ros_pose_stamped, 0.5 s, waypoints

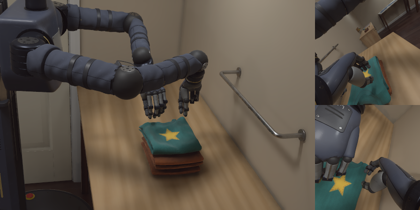R 586 -104 152, 2 -27 -96, -3 96 -27, 26, tips 15 26 124, 24 67 125, 7 67 125, -10 40 66, -21 39 59. L 457 -134 152, 8 -28 -96, -31 90 -29, 26, tips 15 -26 124, 21 -67 125, 4 -68 125, -12 -68 122, -27 -70 109. Camera 378 -1441 864, 7 89 -46, 100 -4 7
right_pose: {position: {x: 0.5861, y: -0.1042, z: 0.1523}, orientation: {x: -0.018, y: 0.990, z: -0.138, w: 0.006}}
right_gripper: {position: 0.0259}
right_thumb: {thumb_x: 0.0152, thumb_y: 0.0262, thumb_z: 0.1241}
right_index: {index_x: 0.0237, index_y: 0.0674, index_z: 0.1252}
right_middle: {middle_x: 0.0068, middle_y: 0.0670, middle_z: 0.1253}
right_ring: {ring_x: -0.0100, ring_y: 0.0401, ring_z: 0.0660}
right_little: {little_x: -0.0215, little_y: 0.0390, little_z: 0.0593}
left_pose: {position: {x: 0.4567, y: -0.1336, z: 0.1524}, orientation: {x: -0.164, y: 0.975, z: -0.146, w: 0.017}}
left_gripper: {position: 0.0263}
left_thumb: {thumb_x: 0.0150, thumb_y: -0.0263, thumb_z: 0.1243}
left_index: {index_x: 0.0209, index_y: -0.0673, index_z: 0.1253}
left_middle: {middle_x: 0.0038, middle_y: -0.0678, middle_z: 0.1250}
left_ring: {ring_x: -0.0122, ring_y: -0.0682, ring_z: 0.1216}
left_little: {little_x: -0.0271, little_y: -0.0702, little_z: 0.1089}

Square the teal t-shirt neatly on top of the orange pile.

right_pose: {position: {x: 0.6024, y: -0.1979, z: 0.1251}, orientation: {x: -0.007, y: 1.000, z: -0.008, w: 0.001}}
right_thumb: {thumb_x: 0.0152, thumb_y: 0.0263, thumb_z: 0.1241}
right_index: {index_x: 0.0236, index_y: 0.0680, index_z: 0.1250}
right_middle: {middle_x: 0.0067, middle_y: 0.0669, middle_z: 0.1253}
right_ring: {ring_x: -0.0099, ring_y: 0.0404, ring_z: 0.0659}
right_little: {little_x: -0.0210, little_y: 0.0391, little_z: 0.0591}
left_pose: {position: {x: 0.4802, y: -0.2210, z: 0.1258}, orientation: {x: -0.181, y: 0.983, z: -0.019, w: 0.004}}
left_gripper: {position: 0.0264}
left_thumb: {thumb_x: 0.0149, thumb_y: -0.0263, thumb_z: 0.1244}
left_index: {index_x: 0.0209, index_y: -0.0681, index_z: 0.1254}
left_middle: {middle_x: 0.0041, middle_y: -0.0679, middle_z: 0.1254}
